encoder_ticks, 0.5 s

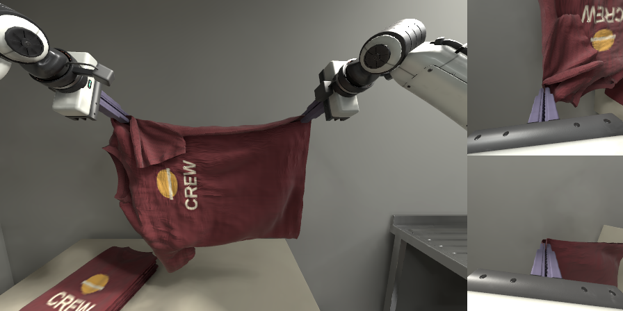R joints 119 40 -67 77 61 -78 -57, 658 -285 665, 94 0 -34, -34 0 -94, 3. L joints 110 36 -51 77 52 -85 119, 660 278 662, 94 0 -34, -34 0 -94, 3. Torso joints 404. Base. Head -5 8. Camera 162 -8 614, 99 -8 -14, -9 -100 0
3403,2508,1291,2921,2746,1158,1397,3,3303,2454,1463,2922,2636,1081,3407,3,404,0,0,2048,1992,2139

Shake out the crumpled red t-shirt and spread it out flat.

3408,2509,1267,2912,2752,1182,1398,0,3296,2450,1461,2913,2629,1097,3404,0,404,0,0,2048,1992,2141
